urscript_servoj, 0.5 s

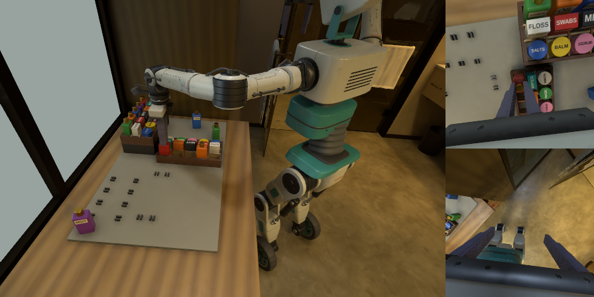R joints 152 20 -113 86 -34 99 -122, 362 -87 442, 0 0 -100, 0 -100 0, 128. L joints 65 108 -74 94 97 -81 41, 268 630 112, 0 0 -100, 81 -58 0, 19. Torso joints 354. Base. Camera -470 880 664, 64 -47 -61, -55 -83 6
servoj([2.6541, 0.3486, -1.9763, 1.4958, -0.5886, 1.7258, -2.1332]) # right
rq_move(0) # right
servoj([1.1292, 1.8783, -1.2995, 1.6416, 1.6879, -1.4107, 0.7241]) # left
rq_move(217) # left
set_torso([0.354])
set_base([0.000, 0.000, 0.0000])

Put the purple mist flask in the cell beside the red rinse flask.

servoj([2.6544, 0.3492, -1.9763, 1.4968, -0.5887, 1.7255, -2.1331]) # right
servoj([1.1325, 1.8863, -1.2845, 1.6459, 1.6888, -1.4252, 0.7271]) # left
rq_move(187) # left
set_base([0.000, 0.000, 0.0001])
